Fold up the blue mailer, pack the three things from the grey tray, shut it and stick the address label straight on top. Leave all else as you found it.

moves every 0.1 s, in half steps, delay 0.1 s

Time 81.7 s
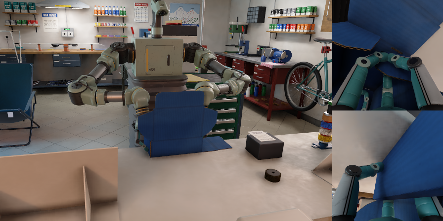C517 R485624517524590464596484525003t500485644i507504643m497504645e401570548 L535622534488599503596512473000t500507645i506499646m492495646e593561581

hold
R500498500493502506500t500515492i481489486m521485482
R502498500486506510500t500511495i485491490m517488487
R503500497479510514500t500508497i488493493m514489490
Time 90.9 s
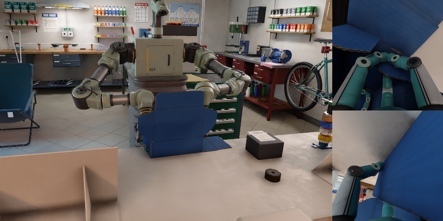C517 R485624516517582446598494521005t500485646i507505645m495506646e405576549 L535622534489599503596512473000t500506645i506499646m492495646e593561581

Rm505492496
Rm504492496
R498502500500500500500i496494497
hold
R498506499496500499500
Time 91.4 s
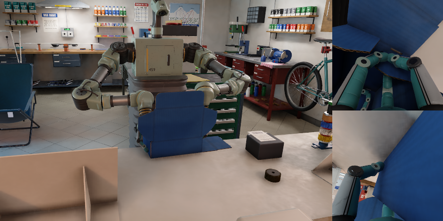C517 R485624516517581443598494521005t500485646i507505645m494506646e404577550 L535622534489599503596512473000t500506645i506499646m492495646e593561581

R498508499491500496500
Rm503492497
R498508499493500498500
hold
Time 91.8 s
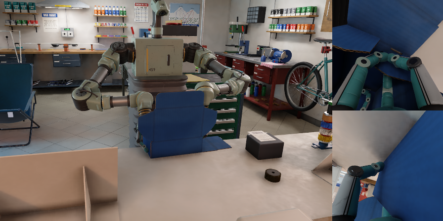C517 R485624515518578441597493521005t500485646i507505645m494506646e404578551 L535622534489599503596512473000t500506645i506499646m492495646e593561581

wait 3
R500510498494502499500
R500512498491502498500
hold
R500514498493500498500i497493497
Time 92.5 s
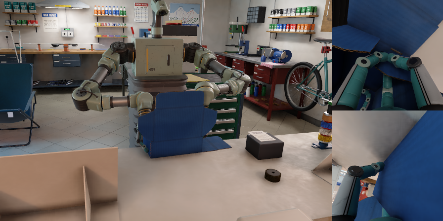C517 R485624515518578440597494521005t500485646i507505645m494506646e404578551 L535622534489599503596512473000t500506645i506499646m492495646e593561581

hold
hold
Rt500506497i494496496m507493495
hold
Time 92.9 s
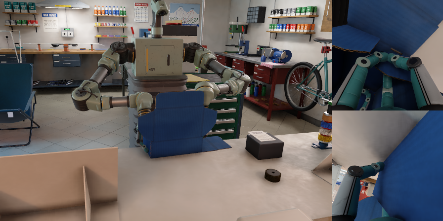C517 R485625515519577440597493522005t500485646i507505645m495506646e403578551 L535622534489599503596512473000t500506645i506499646m492495646e593561581

R500498500500500500500
hold
hold
hold
R500498502500500500500
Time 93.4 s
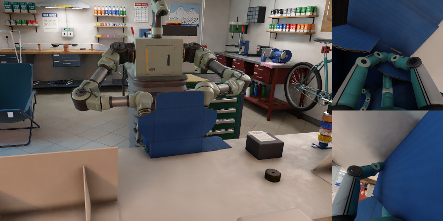C517 R485624515519578440597493523005t500485646i507505645m495506646e403578551 L535622534488599503596512473000t500506645i506498646m492495646e593561581

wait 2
Lt500486491i480509485
Rt500506498m505494496 Lt500487491
R500502502496502499500t500503499i498498499m502497498
R500510500491504498500t500500499i501500500m499500500
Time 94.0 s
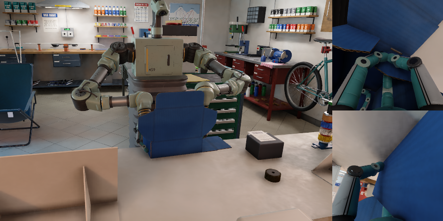C517 R485624515519578441597493523006t500484646i507505645m495506646e403578551 L535622534488599503596512473000t500506645i506499645m492495646e593561581

R498512500491504498500t500498500i502501500m498501500 Lt500486492
Rt500497500i503501500m497501500 Li479509486
Rt500496500i504501500m496501500 Lt500485492i479510486
Rt500491500i511505500m486505500
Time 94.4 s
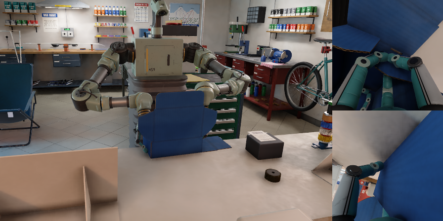C517 R484625515519577439597493522011t500482646i509508645m493509646e403579552 L535622534488599503596512473000t500507645i506499645m492495646e593561581

Rt500493500i513506500m483505500
R502508501t500497501i512505501m483504500
Ri507502502m488502500 Li479510485
Rm492501500
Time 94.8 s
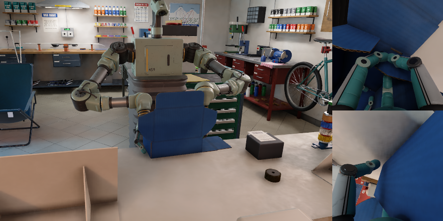C517 R484625515519577439597493522032t500475646i517511644m477514646e403579552 L535622534488599503596512473000t500507645i506499646m492495646e593561581

R505508503496502499500i507502503m501499501
Ri508502503m505498501
Ri509503504m506498501
Ri510503504
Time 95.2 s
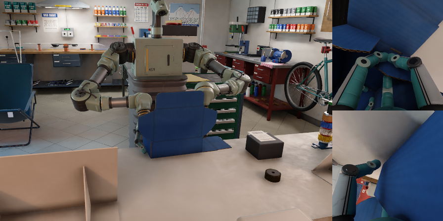C517 R484625515520576439597493522032t500476647i518511645m476513647e403579552 L535622534488599503596512473000t500507645i506499646m492495646e593561581

hold
Ri511504504
Rm501499499
Ri512505504
R503510503i513505504
hold
Ri514506505m501499500
R503512503494502501500i515506505
R503516503492502500500m501498500
R503518503489502499500i516507505
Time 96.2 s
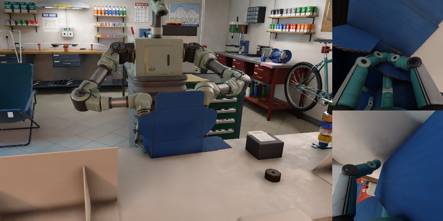C517 R484625515520576438597493523031t500476647i518511646m479513647e402579552 L535622534488599503596512473000t500507645i506499646m492495646e593561581

hold
Ri516507505m500498499
Ri517508505
Rm499498499
Ri518508505
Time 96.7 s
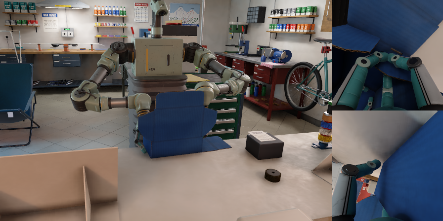C517 R484625515521574436597492523031t500476647i519511646m479512646e402579553 L535622534489599503596512473000t500507645i506499646m492495646e593561581

Ri519509505
R500518502492504500500
R498516499483504498500i520509505
R495514497481504497500i520510505m499498500
hold
Ri520509505
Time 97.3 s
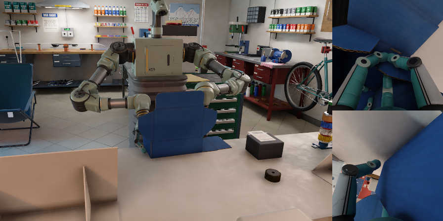C517 R484624515522571433597492524032t500476647i520513646m479513646e401580554 L535622534489599503596512473000t500507645i506499646m492495646e593561581

Rm499497500
Ri519507505
hold
Rm498496501
R500520500492504500500
R500520500485504498500i519506504m498495500
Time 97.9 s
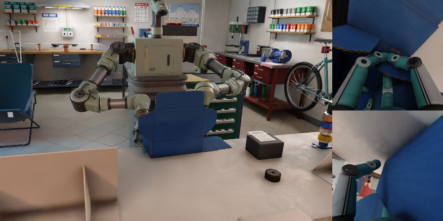C517 R483624514522570432597492523033t500476647i521513647m480514647e400580554 L535622535489599503596512473000t500507645i506499646m492495646e593561581

hold
R500522502485502498500m497495499
Ri517505504m497494499
Rm496494499
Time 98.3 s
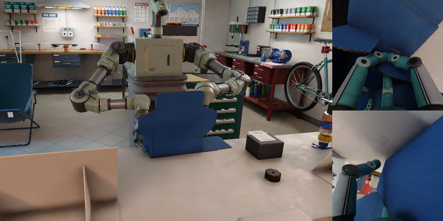C517 R484623514523567430597491524034t500476647i523513647m480513647e400581555 L535622535489599503596512473000t500507645i506499646m492495646e593561581

hold
Ri516505504
hold
Ri515505504m497494500
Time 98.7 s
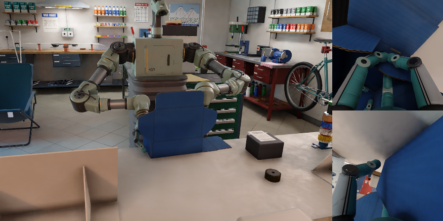C517 R484623514524568430597491524034t500476647i522513647m479513646e400581555 L535622534489599503596512473000t500507645i506499646m492495646e593561581

L500498500500500500500
hold
R498522500
Ri515505504
L500498500500500500500
Ri514505503
Lt500486491i479509485
Li480508485
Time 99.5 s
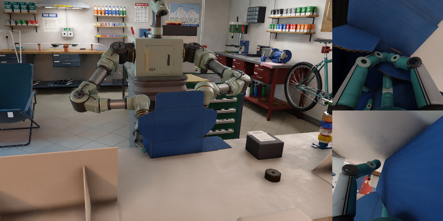C517 R484623514524567430597491525034t500476647i522512647m479512647e400581555 L535621534489599502596511473000t500507645i506499646m492495646e593561581

Rt500496500i516507503m494496500 Lt500490494i485506490m517510489
Ri517507502 L500502502502500501500t500498498i496501497m506504497
R499522502m493496500 L500504502t500503500i502497501m499500500
Ri517507502m494496500 Lt500505500i504496501m498499500
L500504502t500505500i505495501m497498500
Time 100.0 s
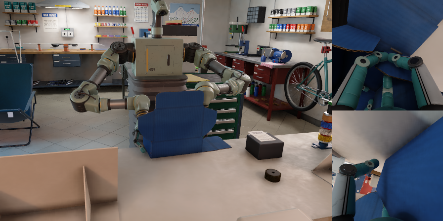C517 R484623514523567430597492524038t500472647i523513647m477513647e400581555 L535621534488599503596512473002t500509645i508499645m491495647e593561581

L500502500502500500500t500505499i504496500m497498499
L500500500t500512500i512491500m490494499
Ri517507503 Lt500516501i515489500m486492500
Li512491501
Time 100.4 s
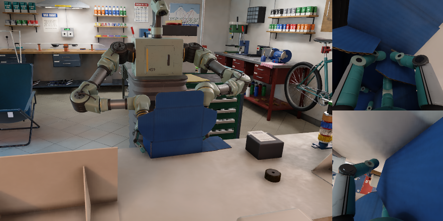C517 R484623514523567429597492524040t500472647i524514646m475514647e400581555 L536622535488599503596512473016t500516645i514493646m486492646e593561581

Lt500507501
hold
Rm496496500 Li501500500
Ri518507503m497496499 Li500501500
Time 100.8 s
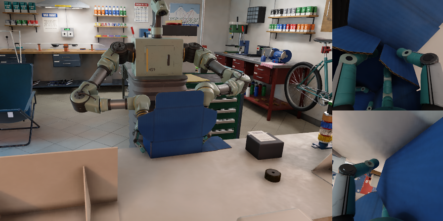C517 R484623514523567429597492524040t500472647i524514646m475514647e400581555 L536622535489599504596512473043t500529646i525485647m475485647e593561581

hold
R499522504
R496512516
R492494527 L500498500498502500500
R491460531m498496500 L499488502489510497500
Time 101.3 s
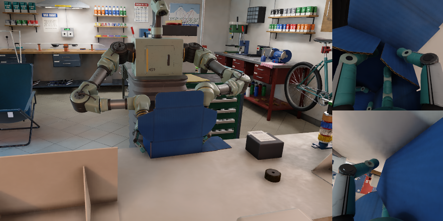C517 R483623514523567429597492524041t500472647i524514647m474514646e400581555 L536622534488599504596512473043t500529646i525486647m475485647e593561581

R494422532m499497500 L497478505478518493500
R498386527497494505500m500498500 L494468508469526489500
R506372523505482511500i495498499m502501500e509438454 L494460508466530488500
R517400518516464523500i486495498m503503501e511418444 L500438508468536487500
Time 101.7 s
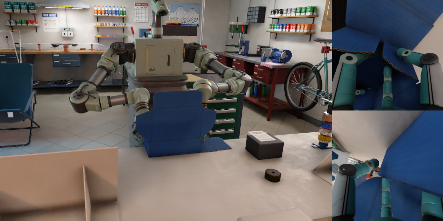C517 R482613519523566428597493524052t500472647i540520649m473511646e400582555 L535620534492599494593505464043t500529646i525486647m475485647e594561582

R524440515527450533500i486494498 L507414511473538490500
R530476513532440539500i491496498m502502500 L520394522484530502500
R534490512535436543500 L534390537494512516500
R536496514537434542500 L546416554504488534500
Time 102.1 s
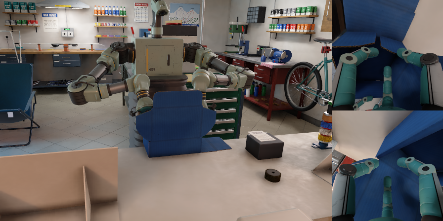C517 R486604521527578444588504547041t500472647i526514647m476514647e401569547 L536607536493598482585496448043t500530646i525486647m475485647e599556584

R539496515537434542500 L556448567511466547500
R539496515537434542500i499500500 L559474574515452554500
R540498513537434542500 L560486576518444557500
R538498513537432542500 L558492576519442559500
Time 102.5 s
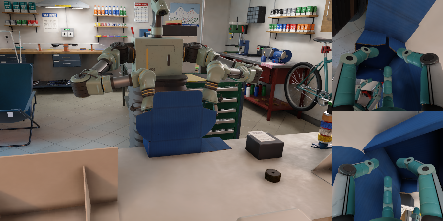C517 R492604523522592469565510575040t500472647i525514647m476514646e408559540 L544599545474595484591519462043t500530646i525486647m475485647e612552597

R538504513537434542500e598468470 L557494574519440559500
R534530512534440539500 L558498576517440560500
R530566511529448534500 L562510575516442558500
R518604508520464522500 L572544573514450550500
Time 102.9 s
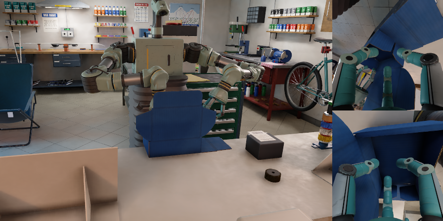C517 R497607526507599493534504594040t500472647i524514647m476514646e421553535 L552598556451585480587549494043t500530646i525486647m475485647e623554620

R510626506511480512500 L582584564512462538500
R501616504 L585620551508476525500
R497588503 L579634538
R496550501 L558606525501494504500
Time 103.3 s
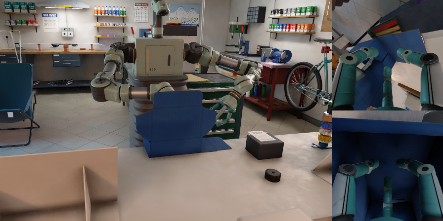C517 R499624527500600500523500597040t500472647i524514647m476514646e429563538 L564610566438574474574566514043t500530646i525486647m475485647e628554643

hold
L512526507
hold
Rm499500501
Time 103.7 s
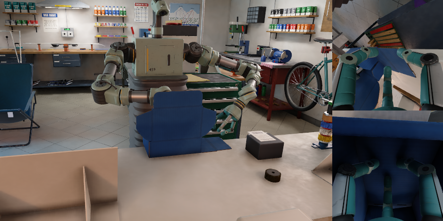C517 R499627527500600500523500597039t500472646i524514646m476514646e429566539 L570621568438574473573567515043t500530646i525486647m475485647e628556648

hold
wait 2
Ri500500501 L501524487500506500500
Rm498500501 L499546478500510500500
L476542471
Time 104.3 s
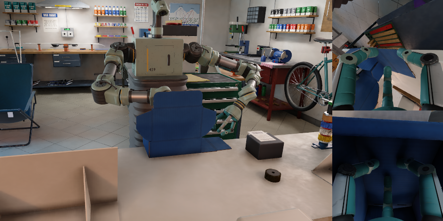C517 R499627527500600500523500597039t500472646i524514646m476514646e429566539 L570622568438574473573566515043t500530646i525486647m475485647e628557647

L452514473
L443458479501502496500
R497514503t500499501 L449410486502500491500
Ri500500502 L452378487501498489500t500499500
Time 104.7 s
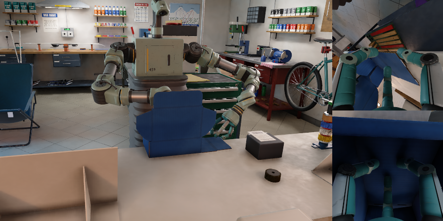C517 R499627526500600500523500597039t500472646i524514646m477514646e429566539 L565626564437574476574566512043t500530646i525486647m475485647e625563641

Rt500498501 L447368484503498489500
Rm497499502 L429376480503498487500
L413386474503498487500
R496514501500500500500 L398400470504498483500t500498500
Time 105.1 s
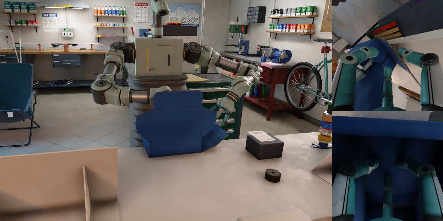C517 R499627527500600500522500597039t500472647i524514646m476514646e430566539 L558608561442578477577562513043t500530647i525486647m475485647e627557636

L386414464504498483500
Rm496501501 L377432460503498481500t500497500
Rt500499500 L368450458505498480500
L366476457505498478500
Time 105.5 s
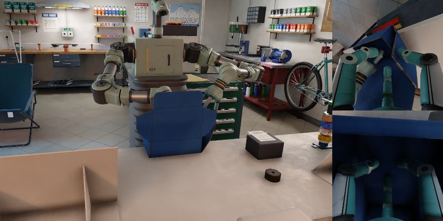C517 R499627527500600500522500597039t500472647i524513647m477513647e430566539 L542594557449583478582555515043t500530647i525486647m475485647e622554617

L366502457505498478500t500498499
L377532460503498481500
Ri501501501m496501501 L401546467502498485500t500499499
L468512485501498489500
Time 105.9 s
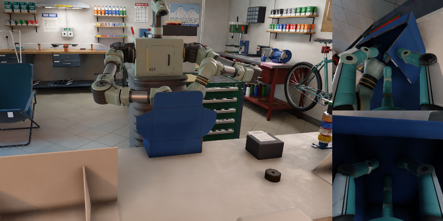C517 R499627527500600500522500598039t500472646i524514647m476513646e430566539 L522593550459589480588545517042t500529647i525486647m475485647e608552593

Rm495501501 L540466503
L608438512498498500500t500499500
Rm495501502 L650440516495500503500e601464615
L671466518494502510500t500501500e604490647
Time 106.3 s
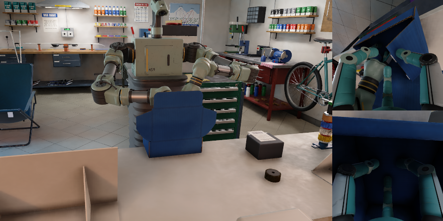C517 R499627526500600500522500598040t500472646i524514646m476514646e430566539 L523592548463591480590540518041t500527646i525486647m475485647e607549590

L677494516493502512500
Rt500499501 L675526517494502518500t500501500
Ri501501502 L671552516497502521500
L660574514498504527500
